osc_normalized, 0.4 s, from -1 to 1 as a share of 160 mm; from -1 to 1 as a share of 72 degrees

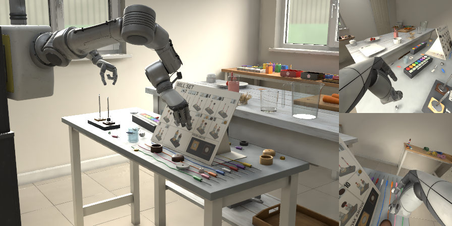R 391 -583 152, 28 -13 -95, -43 -90 -1, 18, tips 15 27 134, 16 75 136, 7 47 80, -11 44 71. L 700 257 199, -31 -37 -88, -77 64 0, 18, tips 15 -27 135, 16 -75 136, 7 -47 80, -11 -43 71. Base. Camera -746 -1566 529, 71 67 -22, 68 -73 0

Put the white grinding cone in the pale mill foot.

[-0.190, -0.329, -0.313, -0.025, -0.034, -0.277, 0.66, 0.000, 0.000, 0.000, 0.000, 0.000, 0.000, 0.000, 0.000, 0.000, 0.000, 0.000, 0.000, 0.000, 0.000, 0.000, 0.000, 0.000, 0.000, 0.65, 0.000, 0.000, 0.000, 0.000, 0.000, 0.000, 0.000, 0.000, 0.000, 0.000, 0.000, 0.000, 0.000, 0.000, 0.000]
